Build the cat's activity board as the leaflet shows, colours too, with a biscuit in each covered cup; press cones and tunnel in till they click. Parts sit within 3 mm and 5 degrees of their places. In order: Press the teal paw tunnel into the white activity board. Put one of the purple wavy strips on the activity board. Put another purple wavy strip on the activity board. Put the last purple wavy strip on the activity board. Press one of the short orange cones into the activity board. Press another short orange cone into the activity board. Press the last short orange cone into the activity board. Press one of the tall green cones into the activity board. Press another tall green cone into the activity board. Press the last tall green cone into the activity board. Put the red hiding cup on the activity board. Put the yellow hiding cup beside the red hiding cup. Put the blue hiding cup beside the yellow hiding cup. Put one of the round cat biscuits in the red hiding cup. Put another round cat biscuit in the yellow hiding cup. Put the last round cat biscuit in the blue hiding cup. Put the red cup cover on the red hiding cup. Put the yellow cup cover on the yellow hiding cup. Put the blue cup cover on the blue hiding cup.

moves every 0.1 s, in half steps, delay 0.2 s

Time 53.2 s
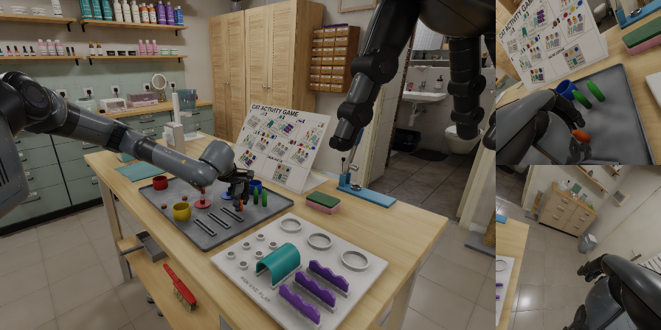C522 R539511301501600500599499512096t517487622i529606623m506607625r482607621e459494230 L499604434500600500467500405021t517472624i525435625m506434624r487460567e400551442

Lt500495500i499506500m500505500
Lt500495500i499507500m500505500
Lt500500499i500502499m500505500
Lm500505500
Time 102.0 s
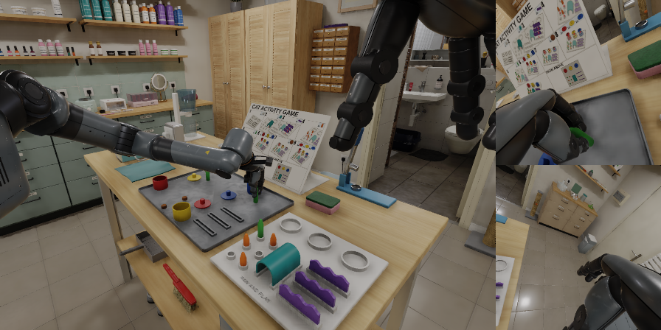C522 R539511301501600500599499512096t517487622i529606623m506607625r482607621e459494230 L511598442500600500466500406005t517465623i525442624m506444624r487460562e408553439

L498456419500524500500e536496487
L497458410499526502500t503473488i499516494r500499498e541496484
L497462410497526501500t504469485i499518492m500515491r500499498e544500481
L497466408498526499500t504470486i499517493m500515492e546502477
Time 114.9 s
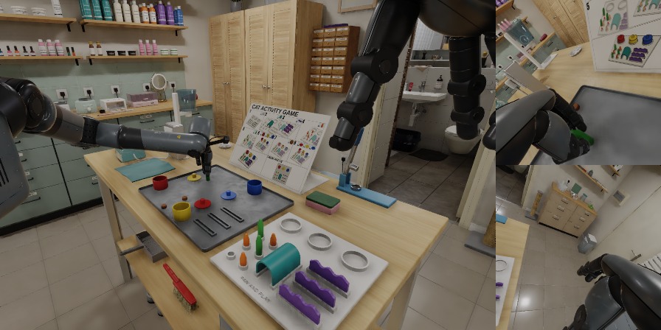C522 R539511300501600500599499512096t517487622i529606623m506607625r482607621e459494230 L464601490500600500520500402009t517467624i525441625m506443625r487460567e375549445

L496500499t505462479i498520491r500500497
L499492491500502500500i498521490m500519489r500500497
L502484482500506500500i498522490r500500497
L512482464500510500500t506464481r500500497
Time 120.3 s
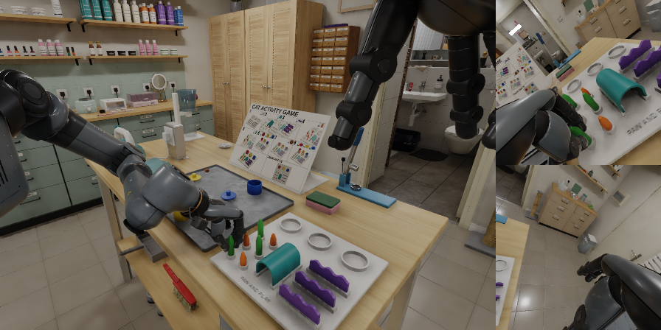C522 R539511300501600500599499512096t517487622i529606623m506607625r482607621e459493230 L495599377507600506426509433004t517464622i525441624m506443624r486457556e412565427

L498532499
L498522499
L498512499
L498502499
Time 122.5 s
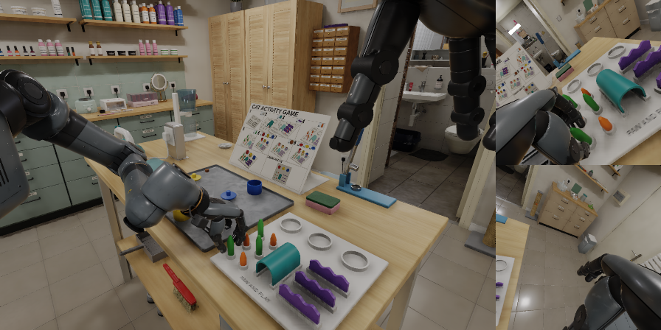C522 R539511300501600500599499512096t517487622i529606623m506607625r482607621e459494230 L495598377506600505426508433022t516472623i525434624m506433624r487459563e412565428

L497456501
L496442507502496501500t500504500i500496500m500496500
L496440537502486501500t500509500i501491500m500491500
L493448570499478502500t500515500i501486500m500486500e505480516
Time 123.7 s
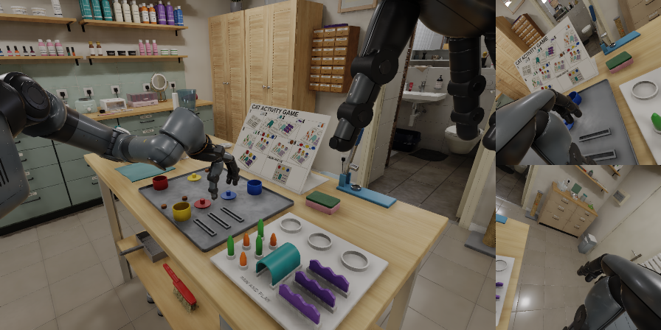C522 R539511300501600500599499512096t517487622i529606623m506607625r482607621e459494230 L487579417502600504457505410069t517496623i527411624m506411624r487460567e397557440

L447506588499474502500
L441508586500474500500e466488507
L436510582500472500500e464488507
L431512578500472500500
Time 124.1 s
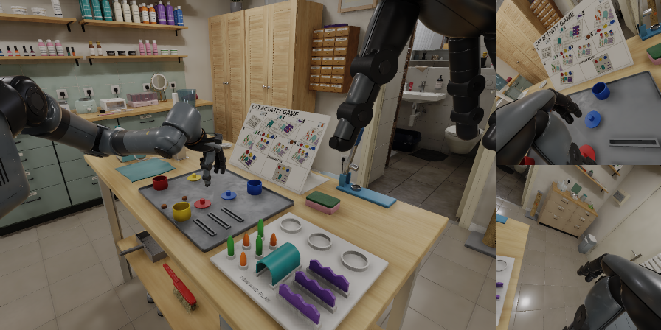C522 R539511301501600500599499512096t517487622i529606623m506607625r482607621e459494230 L476580437501600503476503403069t517496623i527411624m506411624r487460567e382554443

L427512572499474502500
L424514567499474502500
L420516562500474500500
L417516556500474500500
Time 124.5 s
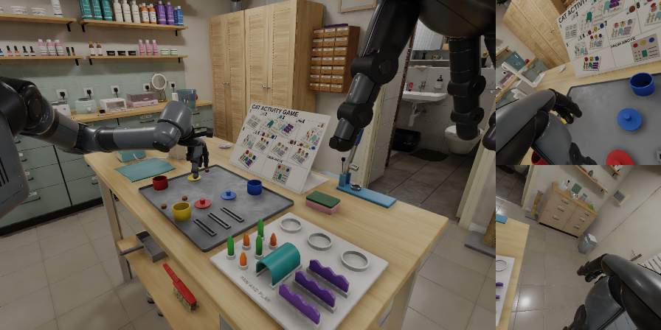C522 R539511301501600500599499512096t517487622i529606623m506607625r482607621e459494230 L461582454500600502496502400069t517496623i527411624m506411624r487460567e367553441

L414516553499474502500e470500490
L411518550499474502500e470500488
L409520545498474499500e472504482
L411522539498474499500e474504483
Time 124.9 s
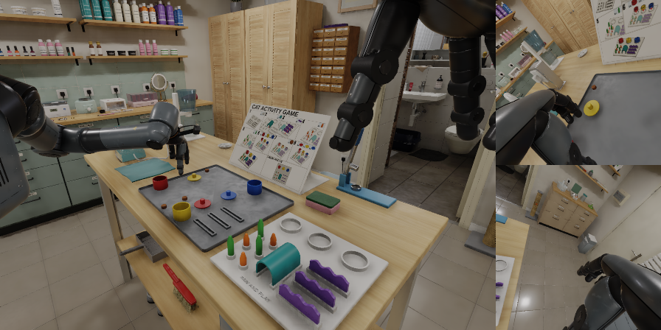C522 R539511300501600500599499512096t517487622i529606623m506607625r482607621e459494230 L443585466500600501516501401069t517496623i527411624m506411624r487460567e352553435

L420520532500478500500
L435520524500482500500
L453520514500486500500
L470518509500490500500
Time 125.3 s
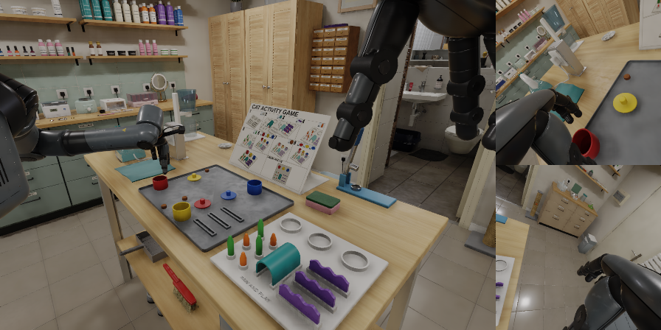C522 R539511301501600500599499512096t517487622i529606623m506607625r482607621e459494230 L425589474500600500533500406069t517496623i527411624m506410624r487460567e341554428

L484510503
hold
hold
hold
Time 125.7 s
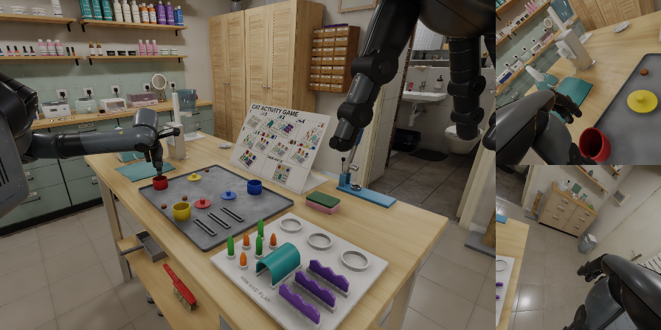C522 R539511301501600500599499512096t517487622i529606623m506607625r482607621e459494230 L422591476500600500537500407069t517496623i527411624m506410624r487460567e339554426

hold
L497504497
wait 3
L496516499
L496530501
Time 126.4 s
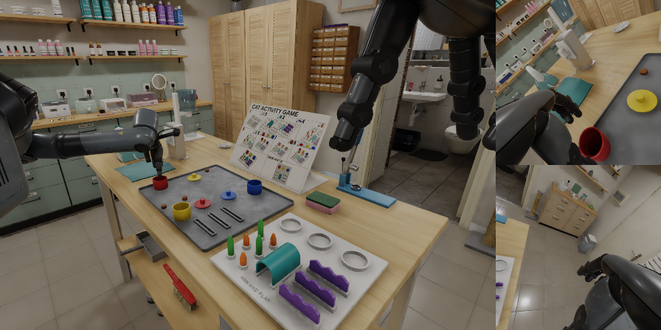C522 R539511301501600500599499512096t517487622i529606623m506607625r482607621e459494230 L422591475500600500537500407069t517496623i527411624m506410624r487460567e339554426

R496500499 L495546503e526506517
L496556501e526506517
L494550498
L496534499
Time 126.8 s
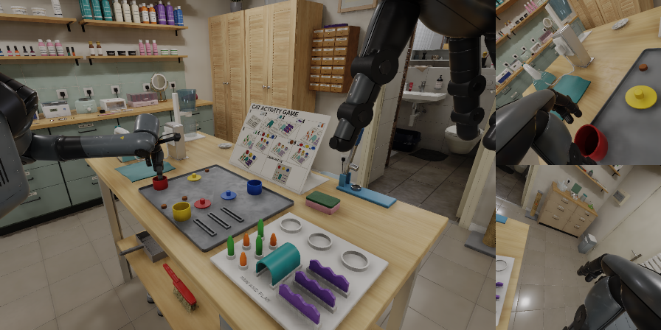C522 R539511300501600500599499512096t517487622i529606623m506607625r482607621e459494230 L422599476500600500537500407069t517496623i527411624m506410624r487460567e339554425

L497518497
hold
L496502499
Lt500496500i500504500m500503500
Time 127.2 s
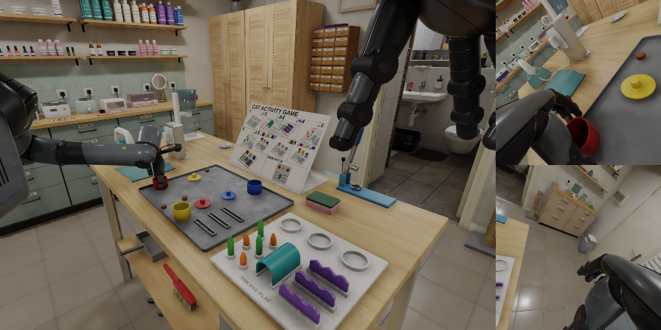C522 R539511301501600500599499512096t517487622i529606623m506607625r482607621e459494230 L421604476500600500537500407069t517496623i527411624m506410624r487460567e338555424

Lt500490500i499510500m500509500
Lt500487500i499513500m500512500
Lt500488500i499512500m500512500
Lt501500500i500501500m500501500
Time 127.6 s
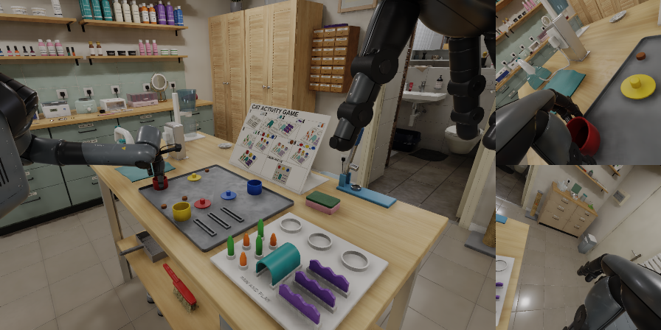C522 R539511301501600500599499512096t517487622i529606623m506607625r482607621e459494230 L421604476500600500537500407053t517488623i527419624m506418624r487460567e338555424

Lt501485498i500506499m500504499r500500499
Lt503468493i499514498m500512497r500500497
Lt504457487i498521496m500519494
L499500497t504460487r500500497
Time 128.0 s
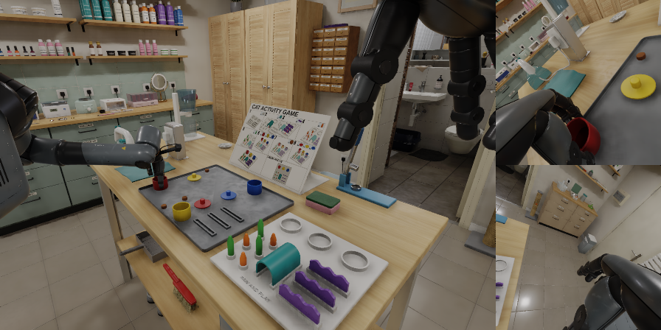C522 R539511301501600500599499512096t517487622i529606623m506607625r482607621e459494230 L421604476500600500537500407046t517484623i526421624m506421624r487460566e338555424

L504494493500502500500t504458485i498526494m500523493r500500497
L513486487500506500500r500500497
L530484479498510499500r500500497
L549484468498514499500i498525494r500500497
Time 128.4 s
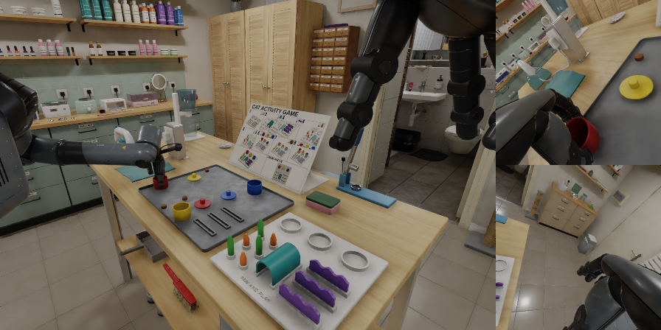C522 R539511301501600500599499512096t517487622i529606623m506607625r482607621e459494230 L423603475500600500535500406045t516483623i526422625m506421624r487460562e339555425

L565486457500518500500t506459486i498523495m500521494
L579486449500522500500t505462487i498522495m500520494r500499498e583512547
L584486446500524500500t505464489i498521496m500519495r500499498e592510546
L584488446498522499500t505465490i498520496e598514540
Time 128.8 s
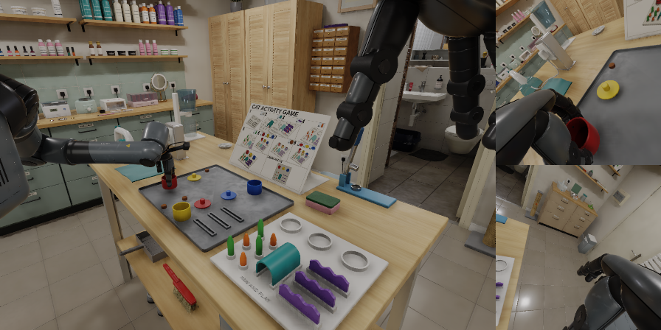C522 R539511301501600500599499512096t517487622i529606623m506607625r482607621e459494230 L438599466500600500522500402045t516483624i526422625m506421624r487459559e348557431

L584490446498522499500t505466490m500518495r500499499e602514535
L584490446498524499500
L583490448499524497500t504467491i498519496m500517495r500499499
L584492446499524497500
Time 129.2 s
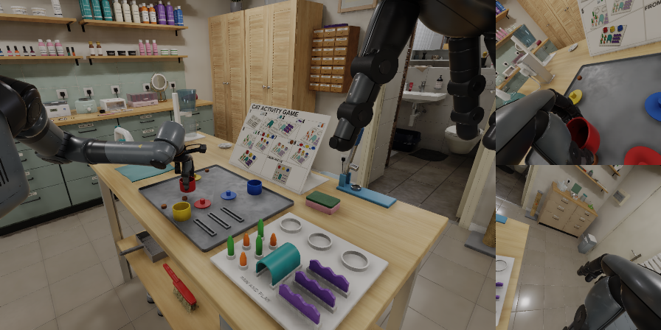C522 R539511301501600500599499512096t517487622i529606623m506607625r482607621e459493230 L457596454499600500505500400045t517483624i526422625m506422624r487458557e363558437

L584492446500524500500
L584492446500522500500
L584492446499522497500t504466490i498520496m500518495e611506497
L586492447499524497500
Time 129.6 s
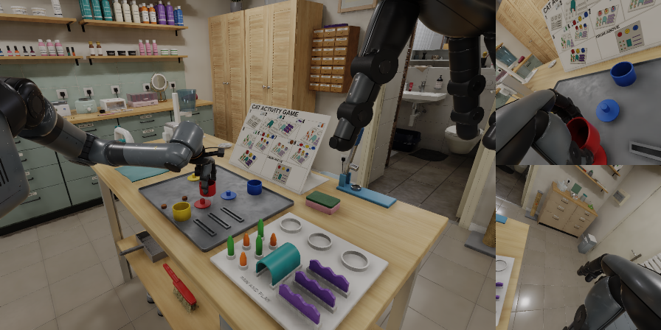C522 R539511301501600500599499512096t517487622i529606623m506607625r482607621e459493230 L477594443499600500487500401045t517484624i526422625m506422624r486458556e381561438

L583494448499524497500t504464489i498521496
L584494444498524499500
L584496446498522499500
L586496447499522497500
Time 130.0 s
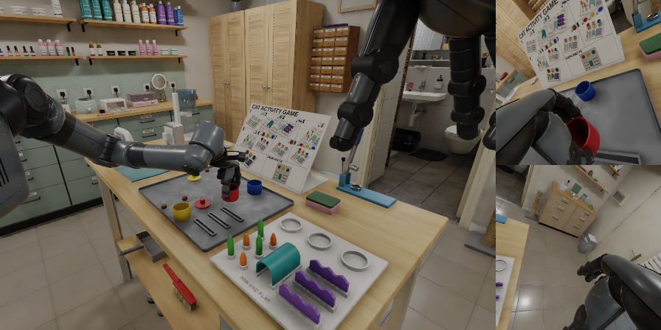C522 R539511301501600500599499512096t517487622i529606623m506607625r482607621e459494230 L496592431499600500470500405045t517483624i526422625m506422624r486458556e399561436

L586498447499524497500
L584498446499524497500e596484461
L584500446499524497500e593480457
L581500447499522497500e588480452
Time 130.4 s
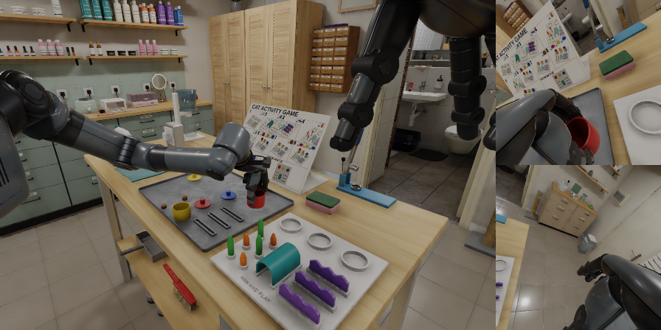C522 R539511300501600500599499512096t517487622i529606623m506607625r482607621e459494230 L516591419499600500453500412045t517483624i526422625m506422624r486458556e416560430

L571504452499520497500
L557508462499516497500
L536514476501512498500
L517518487
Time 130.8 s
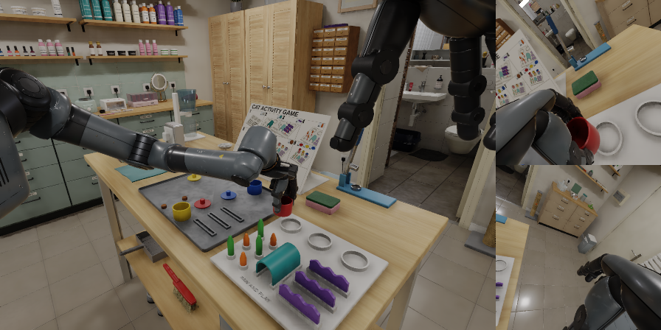C522 R540511300501600500599499512096t517487622i529606623m506607625r482607621e459494230 L533591409499600500441500420045t517483624i526422625m506422624r486458556e429557422

L504514495498502499500
hold
hold
hold
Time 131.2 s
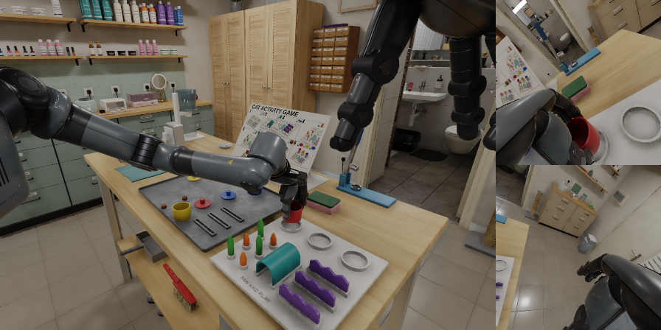C522 R539511301501600500599499512096t517487622i529606623m506607625r482607621e459494230 L536594407499600500438500421045t517483624i526422625m506422624r486458556e431557420

hold
hold
L496500501
L495500503
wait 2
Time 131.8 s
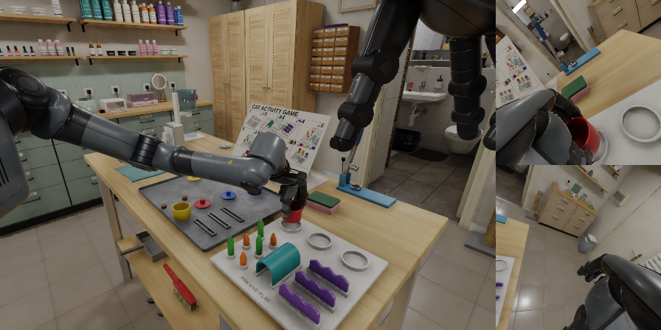C522 R539511300501600500599499512096t517487622i529606623m506607625r482607621e459494230 L536594407500600500438500421045t517483624i526422625m506422624r486458556e431557421

hold
L493516496499500497500
L491530495499500496500
L493526496
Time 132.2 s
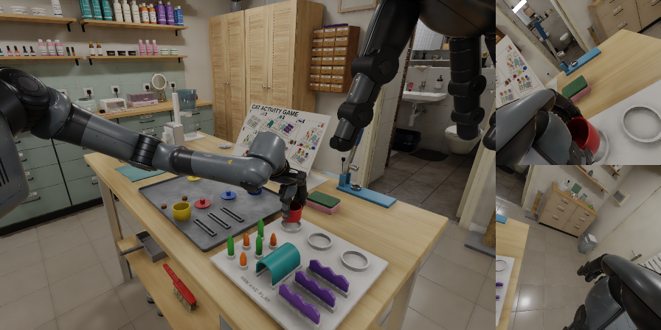C522 R539511300501600500599499512096t517487622i529606623m506607625r482607621e459494230 L535595407500600500438500421045t517483624i526422625m506422624r486458556e430558421

L496514499
L496512499
L496514499
hold
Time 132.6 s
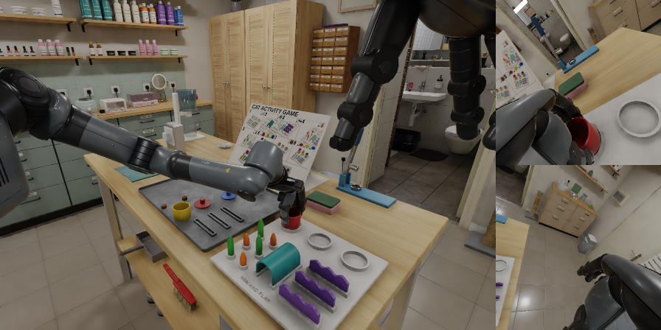C522 R539511300501600500599499512096t517487622i529606623m506607625r482607621e459494230 L535599407501600500438501421045t517483624i526422625m506422624r486458556e429559420

L496502501498500499500
hold
L494500498
hold
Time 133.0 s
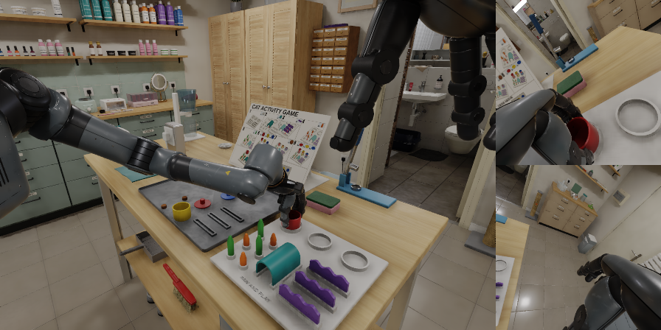C522 R539511300501600500599499512096t517487622i529606623m506607625r482607621e459494230 L535600407502600499438500421045t517483624i526422625m506422624r486458556e429560420

L496504499
L496508499t502473494i499516497m500514497
Lt501491499i500505499m500505499
Lt500501500i500499500m500499500
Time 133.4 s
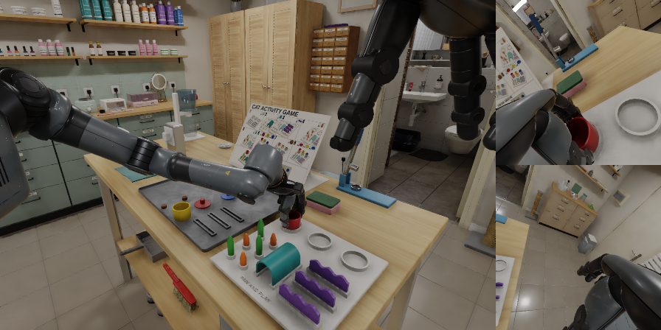C522 R539511300501600500599499512096t517487622i529606623m506607625r482607621e459494230 L535601407502600499438500421045t517484624i526422625m506422624r486458556e429560420

Lt500501500i500499500m500499500
Lt500501500i500498500m500498500
Lt500501500i500498500m500498500
Lt500506500i500495500m500494500r500501502
Lt500510499i501491500m500491500r500501505
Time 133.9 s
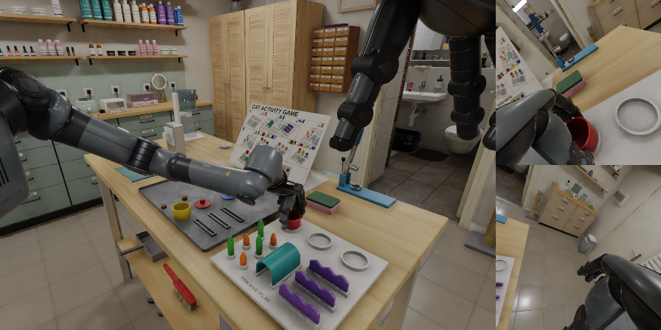C522 R539511300501600500599499512096t517487622i529606623m506607625r482607621e459494230 L535601407502600499438500421051t517486624i527419625m506419624r486458556e429560420

Lt500507500i501494500m500494500r500500506
Lt500503500i500499500m500498500r500501505
L496498499t500499500m500502500r500501505
L496488499r500501504
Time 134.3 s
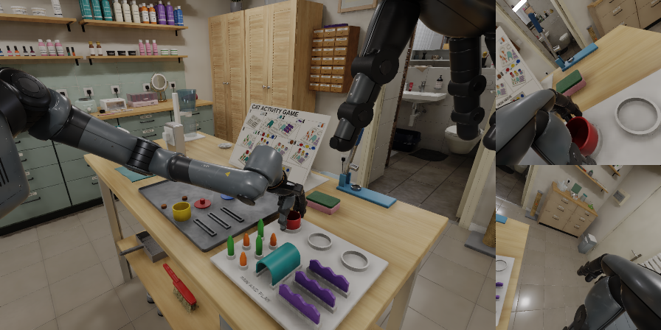C522 R539511300501600500599499512096t517487622i529606623m506607625r482607621e459494230 L535601407502600499438500421066t517494623i527412625m506412625r487458562e429560420

L496474501500502500500
L493460502500508500500r500500502
L487454502500514500500t500503500i500497500m500497500e514476509
L470456507500524500500
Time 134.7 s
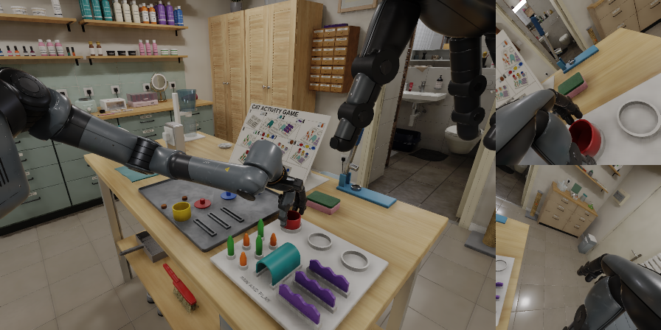C522 R540511300501600500599499512096t517487622i529606623m506607625r482607621e459494230 L535596407502600499436500423062t517493623i527414625m506413625r487459566e428559422

L452462516502532501500
L441474518500536500500
L437480519500538500500
L437486519499536502500
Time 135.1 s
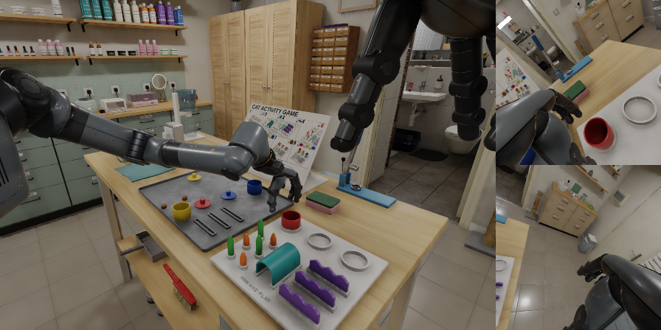C522 R539511300501600500599499512096t517487622i529606623m506607625r482607621e459494230 L526587409502600499420501439068t517495623i527411625m506411625r487459567e419556432

L437490519499536502500
L435494518499536502500
L433496517499536502500
L433498517500536500500
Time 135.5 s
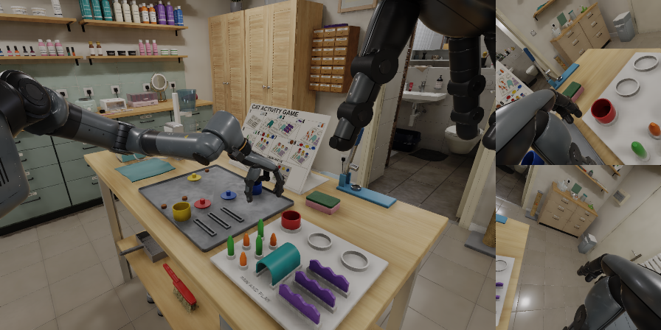C522 R539511300501600500599499512096t517487622i529606623m506607625r482607621e459494230 L513585414501600499407501464068t517496623i527411625m506411625r487459567e402551442

L433500517500534500500
L431502517497534501500
L431502517497536501500
L429502516500536500500
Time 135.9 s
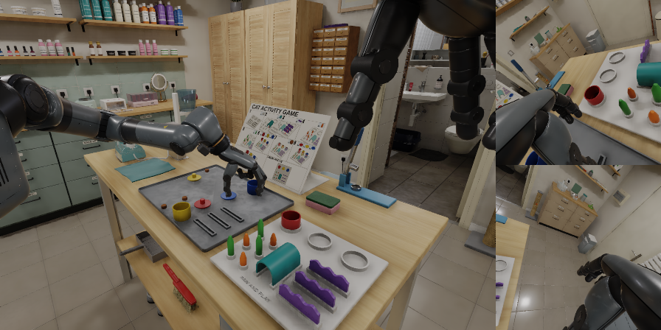C522 R539511301501600500599499512096t517487622i529606623m506607625r482607621e459494230 L499584417500600499400500491068t517496623i527411625m506411625r487459567e385542448

L427504515500536500500
L428506514499536502500
L429506510499534502500
L430508508499534502500
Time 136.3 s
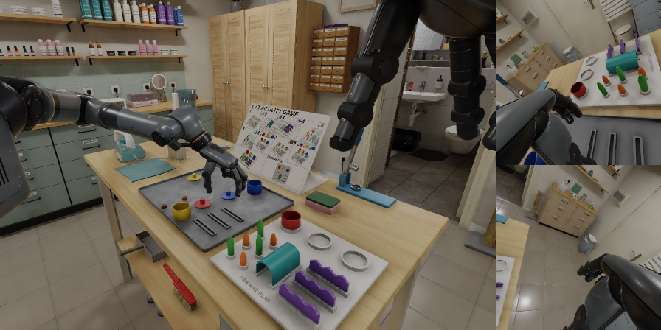C522 R539511301501600500599499512096t517487622i529606623m506607625r482607621e459494230 L485585420500600500402501520068t517496623i527411625m506411625r487459567e369530450

L428510507497536501500
L430510506497536501500
L431510504499536502500
L433512505499538502500
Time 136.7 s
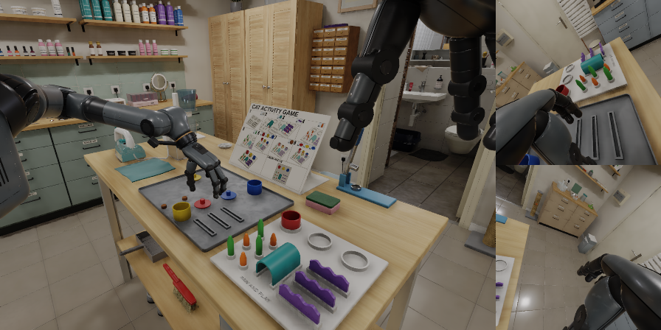C522 R539511300501600500599499512096t517487622i529606623m506607625r482607621e459494230 L471586423501600500411501545068t517496623i527411625m506411625r487459567e357528447

L434516503499538502500
L442518502499532502500
L454516499497526501500
L465516499497520501500
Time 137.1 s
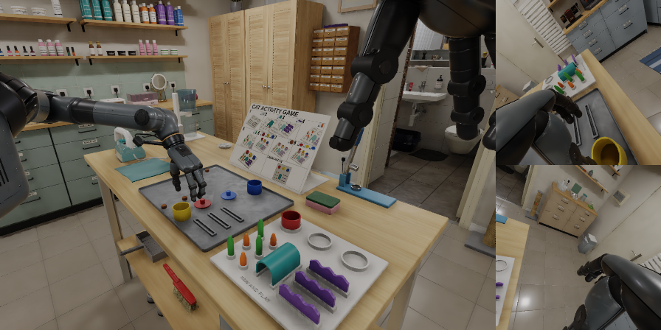C522 R539511301501600500599499512096t517487622i529606623m506607625r482607621e459494230 L458589424501600500426500567068t517496623i527411625m506411625r487459567e348530443

L477516499499514502500
L488510498
hold
hold
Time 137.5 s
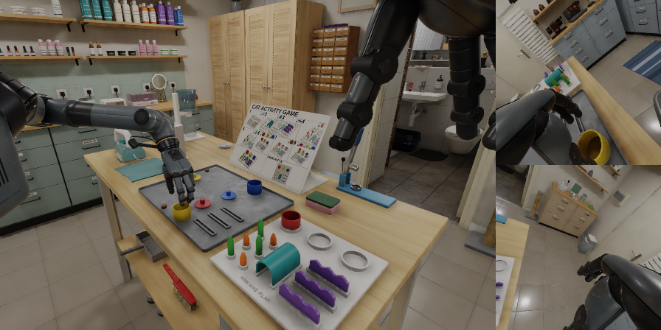C522 R539511301501600500599499512096t517487622i529606623m506607625r482607621e459494230 L453591425500600500433500575068t517496623i527411625m506411625r487459567e346532442

hold
hold
L495500496
L496500494
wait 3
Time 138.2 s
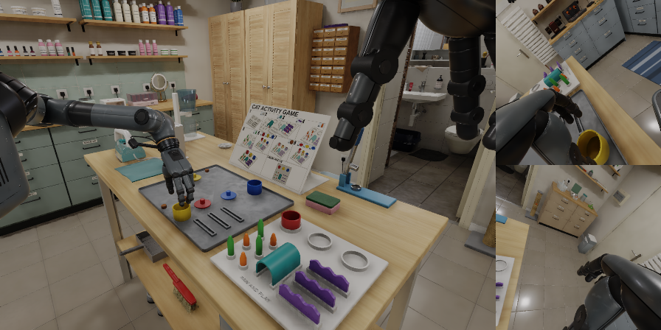C522 R539511301501600500599499512096t517487622i529606623m506607625r482607621e459494230 L453591424500600500433500575068t517496623i527411625m506411625r487459567e346532442

L496506499500504500500
L497512501500510500500e547494524
L499520502498516499500e554496527
L499528504499520497500e557500526
L497536501501518498500
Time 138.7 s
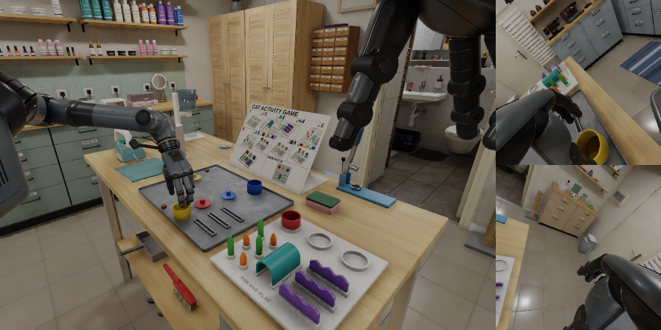C522 R539511301501600500599499512096t517487622i529606623m506607625r482607621e459494230 L453593425500600500437500578068t517496623i527411625m506411625r487459567e349531443

L496540499500514500500
L496538499500508500500
L494530498
L494516498
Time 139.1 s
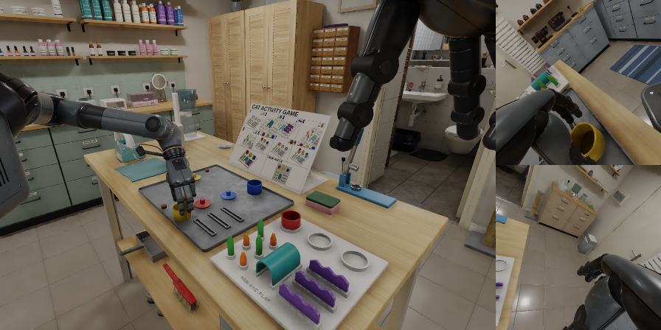C522 R539511301501600500599499512096t517487622i529606623m506607625r482607621e459494230 L454601425500600500447500585068t517496623i527411625m506411625r487459567e353532445

hold
hold
Lt500496500i500502500m500503500
Lt500490500i499507500m500508500
Lt500487500i499511500m500512500
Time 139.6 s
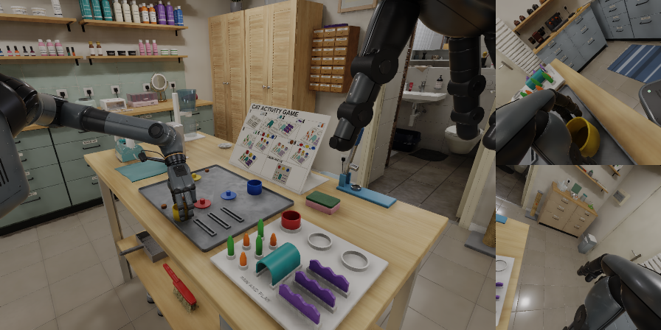C522 R539511301501600500599499512096t517487622i529606623m506607625r482607621e459494230 L454604425500600500448500585068t517496623i527411625m506411625r487459567e354533445

Lt500488500i499511500m500512500
Lt500495500m500507500
Lt501490499i500503499m500504499r500500499
Lt502473494i499510498m500511496r500500497
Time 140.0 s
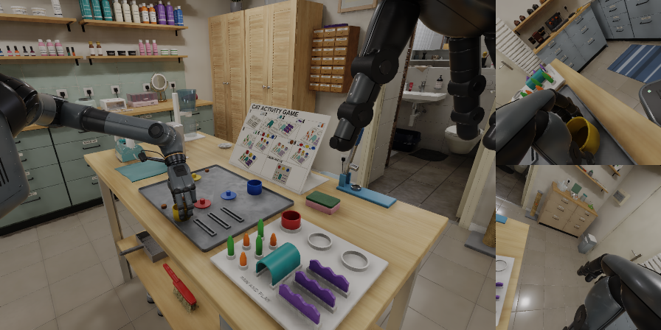C522 R539511301501600500599499512096t517487622i529606623m506607625r482607621e459494230 L454604425500600500447500585048t517486624i526421625m506421625r487459567e354533445

Lt504458486i499517496m500518493
Li499519496m500520493r500500497
L499488496500496500500t505458485i498523495m500524493r500500497
L507476492500492500500r500500497
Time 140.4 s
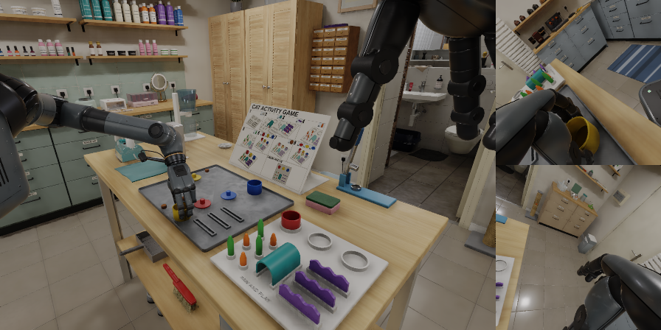C522 R539511301501600500599499512096t517487622i529606623m506607625r482607621e459494230 L454604425500600500447500585045t516482623i526421624m506421624r487459564e354533445

L524468485500486500500r500500497
L545464479498480499500r500500497
L567460472498474499500t505460486i498521496m500523493
L581462466500468500500t505461487m500522494r500499497
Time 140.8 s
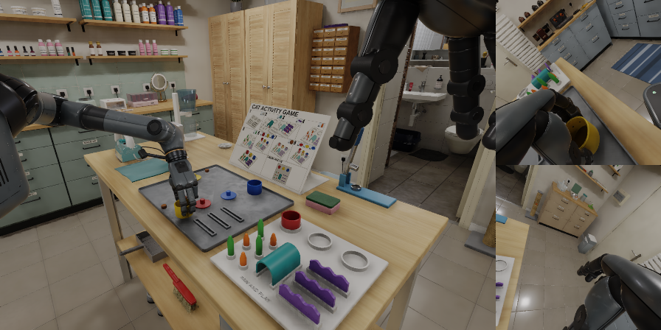C522 R539511301501600500599499512096t517487622i529606623m506607625r482607621e459494230 L459599424500600500440500580044t516482623i526422624m506421624r487459561e356532446

L586466466501466498500t505463488i498520496m500521494
L589468467501466498500i499519496m500520494
L592470466501466498500t504465489r500499499
L596472465501466498500t504465490i499518497
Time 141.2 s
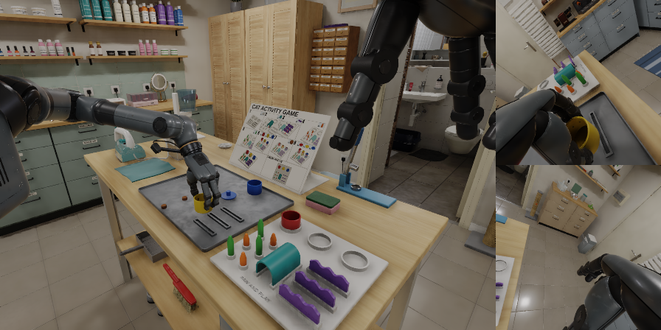C522 R540511301501600500599499512096t517487622i529606623m506607625r482607621e459494230 L478591416499600500423500564044t516483623i526422625m506421625r487458557e372529451

L594476464501466498500t504466490m500519495r500499499
L595480463501466496500
L598482461501466496500
L598484461501466498500
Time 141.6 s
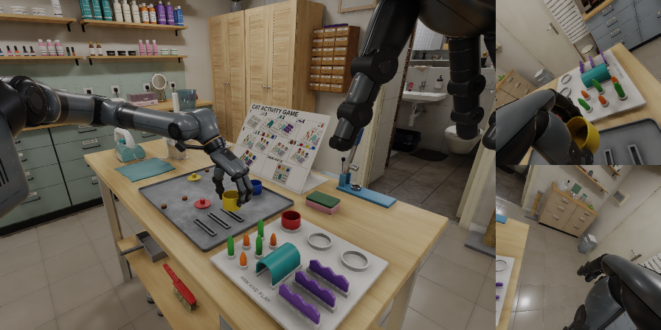C522 R539511301501600500599499512096t517487622i529606623m506607625r482607621e459494230 L500585409499600500409499542045t516483623i526422625m506421625r486457556e392538449

L598486459501466498500
L598490459501466496500
L598496461501466498500
L596502461501466498500
